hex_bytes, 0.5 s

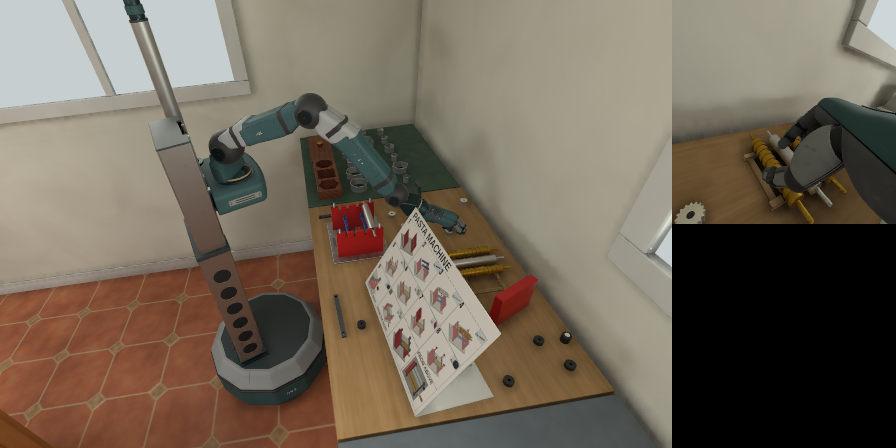R 330 771 904, 52 83 20, 67 -25 -69, 18, tips 15 24 125, 15 70 125, 7 44 74. Base. Camera 865, -5 62 78, 100 8 0

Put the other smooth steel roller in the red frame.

6C8B0C93488B8CBB1CCE6800800800800800800800800800800800800
